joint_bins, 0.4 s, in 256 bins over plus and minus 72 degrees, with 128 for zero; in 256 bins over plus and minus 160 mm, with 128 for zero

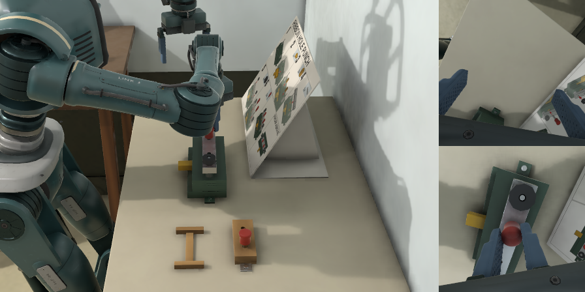R joints 74 4 -89 92 -106 89 148, 382 71 914, 0 1 -100, 87 49 1, 24. L joints 92 85 -94 129 89 -88 -26, 323 338 992, -1 0 -100, 94 34 -1, 110. Torso joints 436. Base. Camera 356 -1261 1673, 3 85 -52, 100 -4 0

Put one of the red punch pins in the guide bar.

127 128 127 127 127 127 127 43 128 128 128 128 128 128 128 254 128 128 128 128
